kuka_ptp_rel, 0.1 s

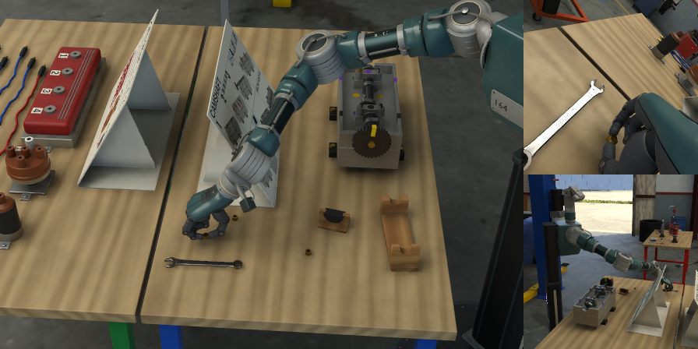R joints 59 49 -79 75 37 -55 71, 648 -335 14, 0 0 -100, 88 -47 0, 2, tips 18 34 106, 18 59 108, 6 44 64, -10 41 58, -22 41 52. Torso joints 752. Base. Camera 1323 808 1308, -45 -62 -64, -81 59 0

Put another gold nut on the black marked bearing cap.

PTP_REL {A1 0.81, A2 1.48, A3 0.54, A4 2.93, A5 0.96, A6 -1.24, A7 -1.35}
GRIP(0.0)
